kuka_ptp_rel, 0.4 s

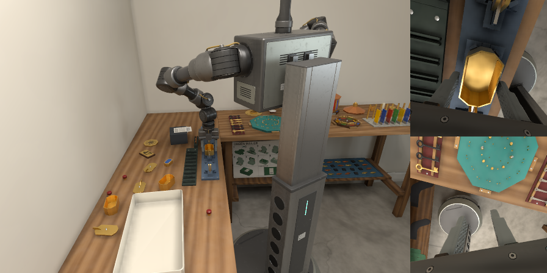R joints 107 50 -121 121 -69 0 -21, 440 -341 283, 0 0 -100, -1 -100 0, 40. L joints 75 18 -125 103 -54 -23 -37, 388 165 53, -1 0 -100, -48 -88 0, 63. Torso joints 902. Base. Camera -756 787 762, 80 -42 -43, -48 -88 -4

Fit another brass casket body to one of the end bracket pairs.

R: PTP_REL {A1 -0.08, A2 -0.19, A3 0.01, A4 -0.02, A5 0.02, A6 -0.06, A7 0.16}
L: PTP_REL {A1 4.25, A2 3.81, A3 0.60, A4 7.55, A5 -2.59, A6 0.16, A7 9.02}
